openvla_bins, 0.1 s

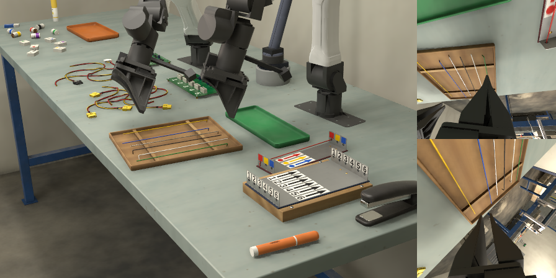R -155 -75 1534, -24 90 -35, 28 -29 -92, 13. L 54 -58 1432, -31 91 27, 7 30 -95, 0. Camera 1406, -3 -92 -38

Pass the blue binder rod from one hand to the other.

131 139 127 128 128 128 45 128 128 128 128 128 128 0
